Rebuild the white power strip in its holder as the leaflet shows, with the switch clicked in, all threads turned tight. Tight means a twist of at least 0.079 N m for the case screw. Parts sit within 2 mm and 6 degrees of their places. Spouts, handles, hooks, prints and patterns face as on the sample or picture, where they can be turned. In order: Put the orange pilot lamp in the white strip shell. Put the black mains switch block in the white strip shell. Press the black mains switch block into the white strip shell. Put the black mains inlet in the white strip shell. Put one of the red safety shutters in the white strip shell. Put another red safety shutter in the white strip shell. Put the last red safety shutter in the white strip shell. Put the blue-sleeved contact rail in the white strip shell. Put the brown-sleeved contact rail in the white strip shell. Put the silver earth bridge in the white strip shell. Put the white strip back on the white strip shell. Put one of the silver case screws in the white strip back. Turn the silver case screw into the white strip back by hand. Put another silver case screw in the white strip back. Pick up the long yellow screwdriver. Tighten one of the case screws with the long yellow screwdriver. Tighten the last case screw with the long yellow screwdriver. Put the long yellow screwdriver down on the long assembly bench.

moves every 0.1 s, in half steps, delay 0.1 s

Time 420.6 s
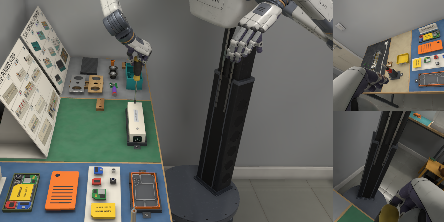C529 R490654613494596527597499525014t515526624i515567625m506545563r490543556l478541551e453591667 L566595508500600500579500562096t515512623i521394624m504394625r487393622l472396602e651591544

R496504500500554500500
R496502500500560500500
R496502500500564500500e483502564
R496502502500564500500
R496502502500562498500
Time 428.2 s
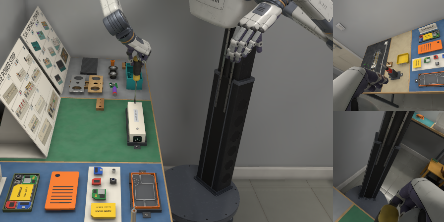C529 R489655613493596526595499530014t515526624i515567625m506545563r490543556l478541551e453591666 L566595508500600500579500562096t515512623i521394624m504394625r487393622l472396602e651591544

R498502500500536500500
R498502500500548500500
R498502500500556500500e484502554
R498502502500560498500
R498502502500560498500
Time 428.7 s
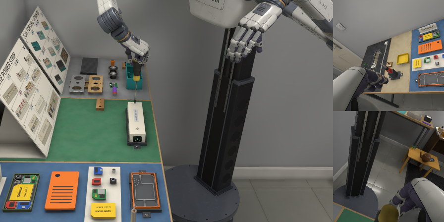C529 R489655613502596528600499496014t515526624i515567625m506545563r490543556l478541551e450592676 L565595508500600500579500562096t515512623i521394624m504394625r487393622l472396602e651591544

R498502502500562500500
R498502500500562500500e488494568
R498502500500562500500
R496502502500562500500
R498502502500560500500
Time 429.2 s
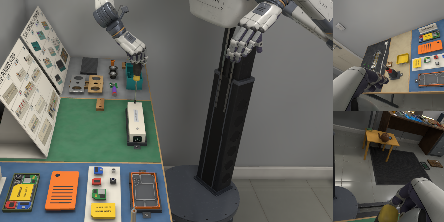C529 R490655613515596523585499447014t515526624i515567625m506545563r490543556l478541551e448592692 L566595508500600500579500562096t515512623i521394624m504394625r487393622l472396602e651591544

R498502502498560500500
R500502502498560500500
R498502504500562500500e499480557
R500504502500560500500
R498504502500560500500
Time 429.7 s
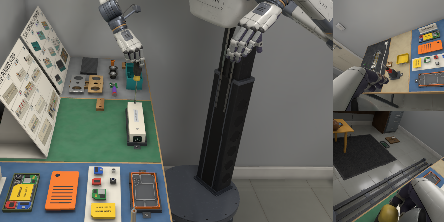C529 R490655614524596514553499415014t515526624i515567625m506545563r490543556l478541551e447590704 L566595509500600500579500562096t515512623i521394624m504394625r487393622l472396602e651591544

R500504502500560500500
R500504504500560500500
R500504502500560500500
R500504502500560500500
R500504502500560502500
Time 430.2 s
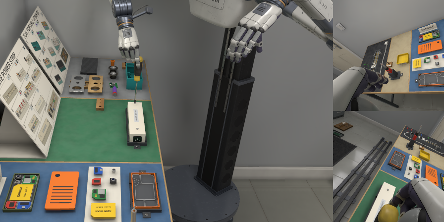C529 R490655614528596500506499400014t515526624i515567625m506545563r490543556l478541551e448588713 L566595508500600500579500562096t515512623i521394624m504394625r487393622l472396602e651591544

R500504502500562502500
R500504500502564502500
R498504500502562500500
R498504500500562500500
R498504500500562502500e513550474
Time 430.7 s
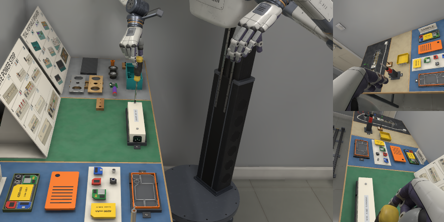C529 R490655613524596486453499412014t513526624i515567625m506545563r490543556l478541551e452601716 L566595509500600500579500562096t515512623i521394624m504394625r487393622l472396602e651591544

R498502500500560502500
R500502500500548502500
R500504500500534502500
R498504500502526502500t509525493
R498500500500496500500
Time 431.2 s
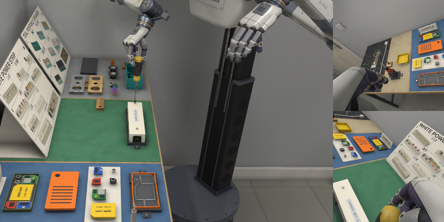C529 R490655613517596478424499435014t509527623i515567625m506545563r490543556l478541551e454608711 L566595508500600500579500562096t515512623i521394624m504394625r487393622l472396602e651591544

hold
R496500500t511525492
hold
hold
R500500498500496500500
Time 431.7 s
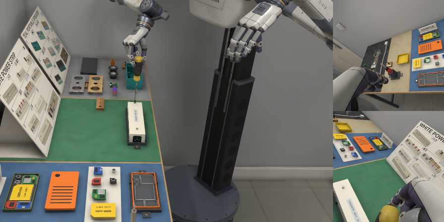C529 R490655613518596478426499433014t512526624i515567625m506545563r490543556l478541551e455608711 L565595509500600500579500562096t515512623i521394624m504394625r487393622l472396602e651591544

R500500498500492500500
R498498500500484502500
R500498500500476502500
R500498498500474502500
R500498498500476500500e491474509
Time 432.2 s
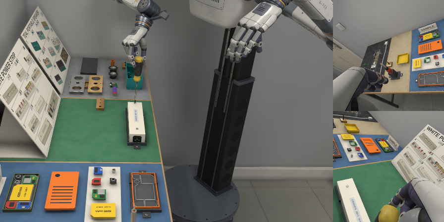C529 R490655613520596480433499426014t514526624i515567625m506545563r490543556l478541551e454606713 L565595508500600500579500562096t515512623i521394624m504394625r487393622l472396602e651591544

R502496498500484500500
R500494500500488500500
R500494500500490500500
R500494500500488500500
R500496500500490500500t502526491i504477492
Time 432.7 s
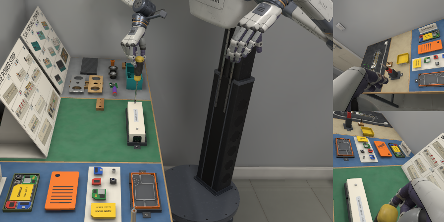C529 R490654613522596484445498416014t518526624i515567625m506545563r490543556l478541551e452601715 L565595508500600500579500562096t515512623i521394624m504394625r487393622l472396602e651591543

R500498500500492500500
Rt499525492
hold
hold
R500494500
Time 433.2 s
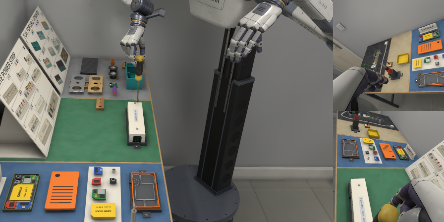C529 R490654613523596485449499414014t518526624i515567625m506545563r490543556l478541551e452600715 L565595508500600500579500562096t515512623i521394624m504394625r487393622l472396602e651591543

R500488500
R500484500
R500486500
hold
R500496502500498500500t499525492
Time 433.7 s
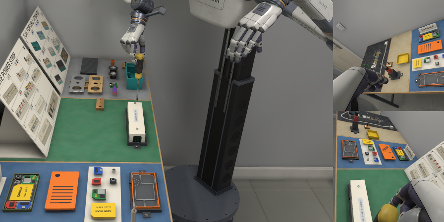C529 R490651613523596485449498414014t517526624i515567625m506545563r490543556l478541551e452599715 L565595508500600500579500562096t515512623i521394624m504394625r487393622l472396602e651591543

hold
hold
hold
B502504500
B509514500
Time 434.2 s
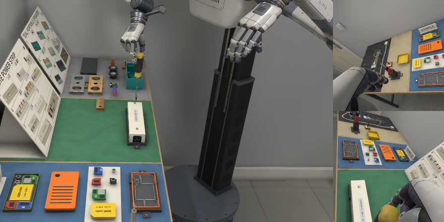C529 R490651613523596485450498413014t515526624i515567625m506545563r490543556l478541551e452599715 L565595508500600500579500562096t515512623i521394624m504394625r487393622l472396602e651591543

B518528500
R501502490 B525539500
B527544501
R503502488502500500500 B525540501
R502498500 B519530500
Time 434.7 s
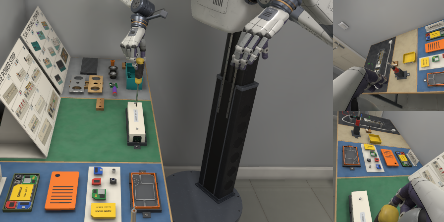C529 R492651593523596485450499413014t515526624i515567625m506545563r490543556l478541551e454599694 L568595488500600500578500562096t515512623i521394624m504394625r487393622l472396602e653591522

B509514500
hold
hold
hold
hold
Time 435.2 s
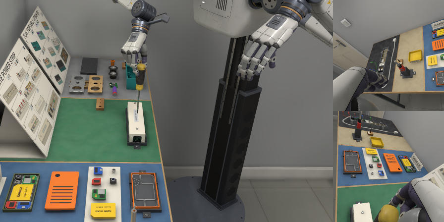C529 R493651588523596485450499413014t515526624i515567625m506545563r490543556l478541551e454599689 L568594483500600500578500562096t515512623i521394624m504394625r487393622l472396602e654591518

hold
hold
hold
hold
hold
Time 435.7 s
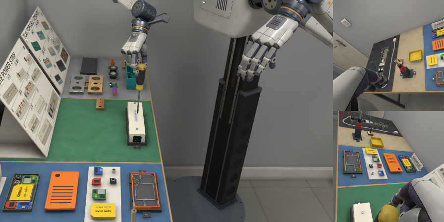C529 R493651587523596485450499413014t515526624i515567625m506545563r490543556l478541551e454599689 L569595482500600500578500562096t515512623i521394624m504394625r487393622l472396602e654591518

hold
R490500499502506502500
R476500503505512505500
R453502512507524509500
R431502516510536515500
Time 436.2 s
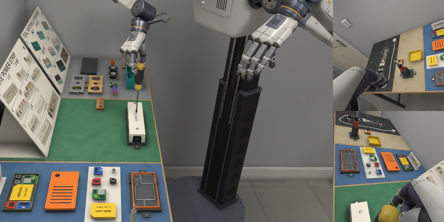C529 R490651588520597486446499416014t515526624i515567625m506545563r490543556l478541551e454599690 L569595482500600500578500562096t515512623i521394624m504394625r487393622l472396602e654591518

R408504519516548518500
R391502519520554520500
R385504519524558517500e491490471
R383504520526560517500e489490461
R389504519526556513500e489490457
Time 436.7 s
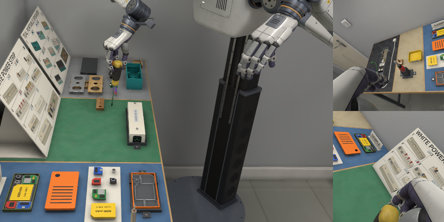C529 R469652592504600494419500441014t515526624i515567625m506545563r490543556l478541551e453598687 L569595483500600500578500562096t515512623i521394624m504394625r487393622l472396602e654591518

R399504518523552511500
R419506513519540508500
R443510509515528504500
R468522504508516503500
R486536502504508502500
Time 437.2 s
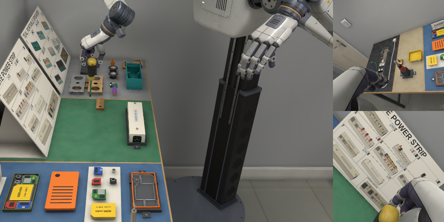C529 R446654597498599512403501477014t515526624i515567625m506545563r490543556l478541551e452598677 L568595483500600500578500562096t515512623i521394624m504394625r487393622l472396602e654591518

R496552502502502502500
R500558500
R502554500
R502542498e505512491
R501528492502500500500
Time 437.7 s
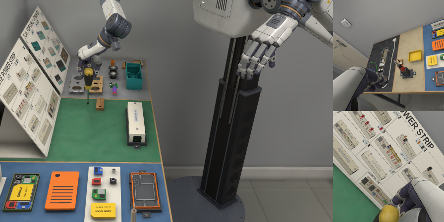C529 R445666597497599514402500479014t515526624i515567625m506545563r490543556l478541551e454603676 L568595483500600500578500562096t515512623i521394624m504394625r487393622l472396602e654591518

R502518484502500502500t500526491
R507516471504500502500
R510520461506500501500
R512528446510500501500
R513538440512500503500
